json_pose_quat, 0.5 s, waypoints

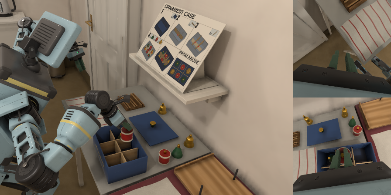R 478 -445 950, 61 0 -79, 1 -100 1, 11. L 450 224 931, 25 -33 -91, -75 -66 3, 22. Base. Camera 147 -1172 1587, 42 74 -52, 89 -46 7
{"right": {"position": [0.478, -0.445, 0.950], "rotation": [0.003, 0.946, 0.007, 0.323], "gripper": 0.011}, "left": {"position": [0.450, 0.224, 0.931], "rotation": [0.099, 0.892, -0.399, 0.187], "gripper": 0.022}, "base": [0.000, 0.000, 0.000]}

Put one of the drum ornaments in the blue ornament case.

{"right": {"position": [0.478, -0.445, 0.892], "gripper": 0.000}}
